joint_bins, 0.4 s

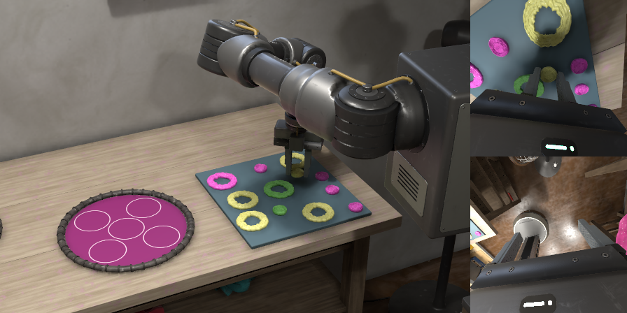R joints 147 46 -135 114 -75 33 148, 448 -379 327, 0 0 -100, 0 -100 0, 110. L joints 92 24 -112 98 -68 -1 133, 517 190 38, 0 0 -100, -50 -87 0, 31. Torso joints 726. Camera -933 779 1010, 82 -25 -51, -29 -96 -1

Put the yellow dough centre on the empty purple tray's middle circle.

129 128 128 126 127 130 126 255 136 170 122 147 128 127 103 72 125
